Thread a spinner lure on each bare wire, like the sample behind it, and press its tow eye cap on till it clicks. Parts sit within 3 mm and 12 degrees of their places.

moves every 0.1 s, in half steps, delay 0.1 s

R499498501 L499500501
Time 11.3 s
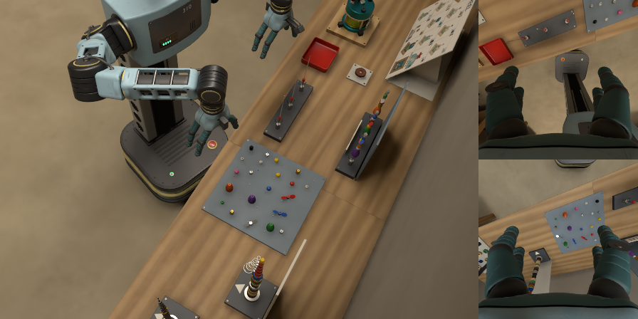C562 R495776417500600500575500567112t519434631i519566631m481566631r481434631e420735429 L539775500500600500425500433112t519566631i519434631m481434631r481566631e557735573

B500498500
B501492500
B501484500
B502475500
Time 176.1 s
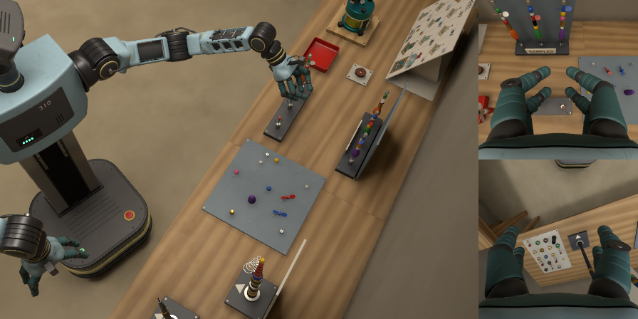C562 R407776325500600500574500567112t519434631i519566631m481566631r481434631e333735337 L562804468564570468455501411022t519519631i519481631m481481631r481519631e462799510

L490550368497466495500
L489556372497466495500
L490562374497466495500
L490566378497466495500
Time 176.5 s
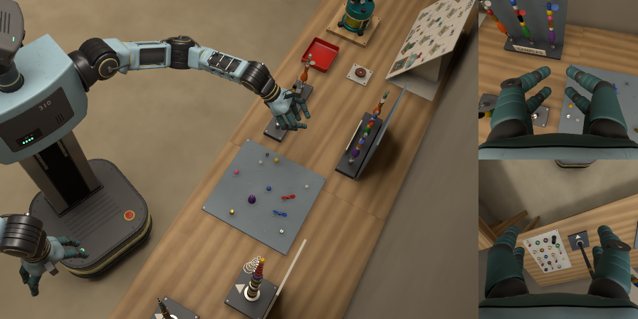C562 R407776325500600500574500567112t519434631i519566631m481566631r481434631e333735337 L561812449570568480472501404022t519519631i519481631m481481631r481519631e465800504

L492570379499466496500
L489576382499468496500
L490582386499468494500
L489592394499466494500
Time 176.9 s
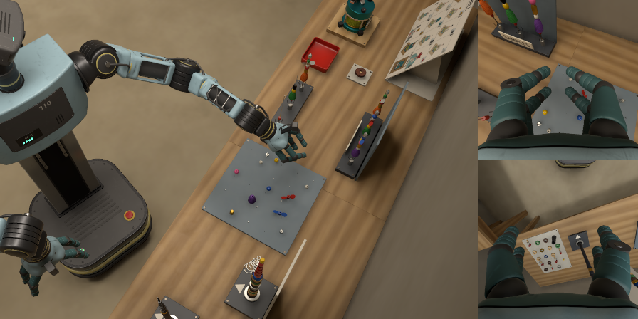C562 R407776325500600500574500567112t519434631i519566631m481566631r481434631e333734337 L560824429574567494491500400022t519519631i519481631m481481631r481519631e468807486

L489602404501466494500e488520374
L490602423501472496500e485510392
L492594446
L493574470
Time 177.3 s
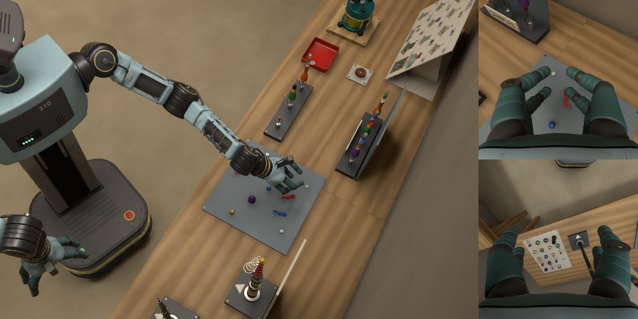C562 R407777325500600500574500567112t519434631i519566631m481566631r481434631e332735337 L559840413576565508511500401022t519519631i519481631m481481631r481519631e467811466

L494552487
L495532495
L496514499500500500500
hold
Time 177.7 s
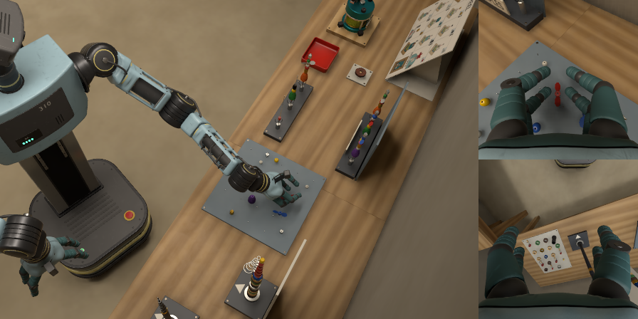C562 R407776325500600500574500567112t519434631i519566631m481566631r481434631e332735337 L559850409576564510513500401022t519519631i519481631m481481631r481519631e465812460

L498500502
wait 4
L500498502
hold
hold
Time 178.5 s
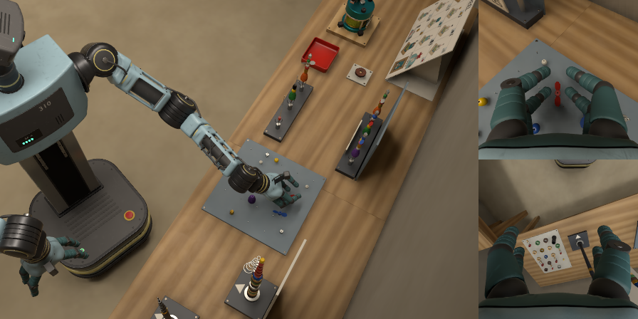C562 R407776325500600500574500567112t519434631i519566631m481566631r481434631e332735337 L559851409576564510514500401022t519519631i519481631m481481631r481519631e465813460

hold
L497502504
L495506503
L495514503
L498520502
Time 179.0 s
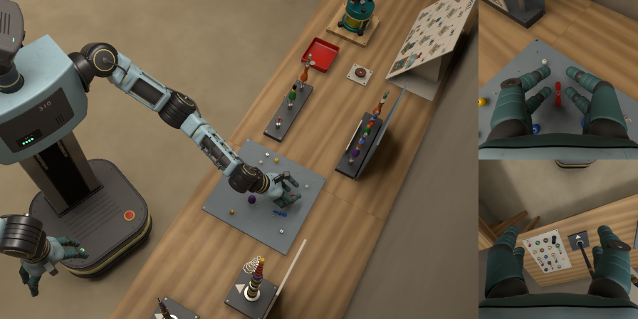C562 R407776325500600500574500567112t519434631i519566631m481566631r481434631e332735337 L559852410576564510514500401022t519519631i519481631m481481631r481519631e464813460

L498518500
L498514500
hold
hold
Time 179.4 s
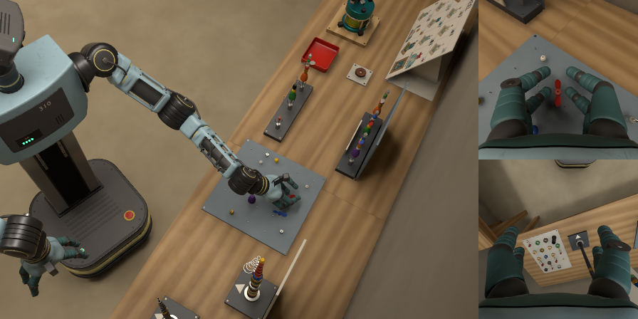C562 R407776325500600500574500567112t519434631i519566631m481566631r481434631e332735337 L559855409576564510514500401022t519519631i519481631m481481631r481519631e464813459

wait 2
Lt500495500i500504500m500505500r500494500
hold
Lt500495500i500504500m500505500r500494499
Lt500495500i500504500m500505500r500494499
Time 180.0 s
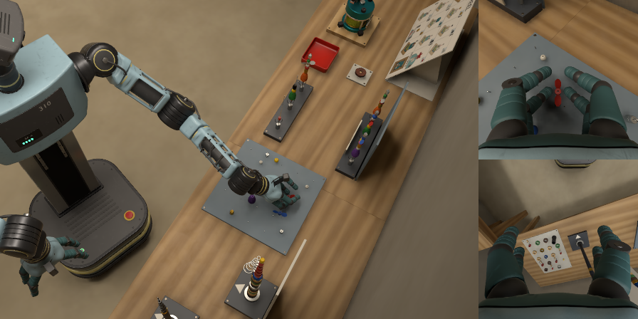C562 R407776325500600500574500567112t519434631i519566631m481566631r481434631e332735337 L559855409576564510514500401016t519515631i519484631m481484631r481516632e464813459

Lt500495500i500504500m500505500r500494500
Lt500495500i500504500m500505500
Lt500495500i500504500m500500499r500501500
Lt500495500i500504500m500500499r500501499
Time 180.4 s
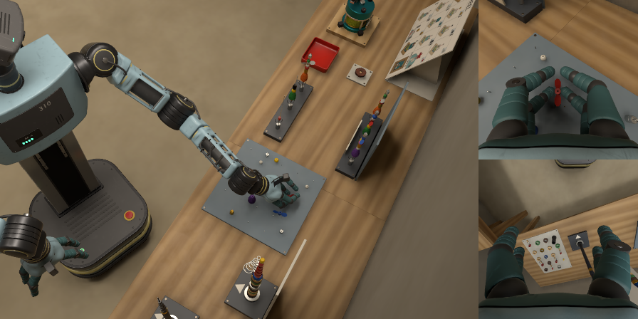C562 R407776325500600500574500567112t519434631i519566631m481566631r481434631e332735337 L559855409576564510514500401006t519510631i519488631m481487632r481512632e464813459

Lt500496500i500504500
Li500504500
L498494502i500505500
L498484502t500497498i500504498m500504498r500495498
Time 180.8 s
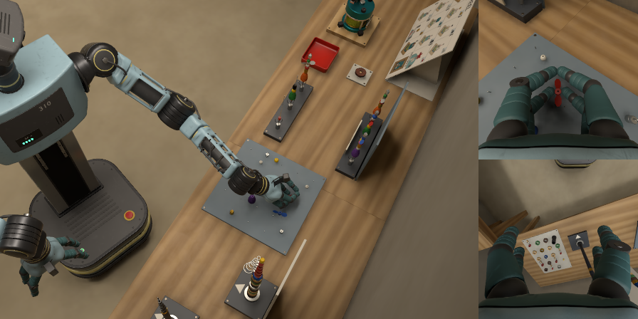C562 R407776325500600500574500567112t519434631i519566631m481566631r481434631e332735337 L559855409576564510514500401000t519505631i519491631m481487631r481513631e464813459

L497466504t500496498i500504497m500506498r500494498
L499444508i500504497
L499422518500506500500
L498400534500514500500e517490562
